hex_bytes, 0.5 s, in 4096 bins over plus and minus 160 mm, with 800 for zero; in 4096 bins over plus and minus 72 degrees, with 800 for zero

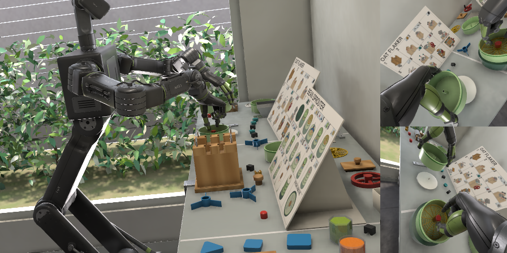R 25 480 1777, 0 100 1, 68 0 73, 17, tips 15 24 125, 15 69 126, 6 43 74, -10 40 66, -21 39 60. L 54 447 2004, -1 100 0, -92 -1 40, 96, tips 15 16 120, 21 -111 121, 4 -110 124, -12 -107 122, -28 -103 103. Base. Camera 583, -3 26 97, 99 13 0

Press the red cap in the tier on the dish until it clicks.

800800800800800800EA280284B8008027B18008008008008008008008008008007EA801803800800800000800800800800800800800800800800800800800800800800800800
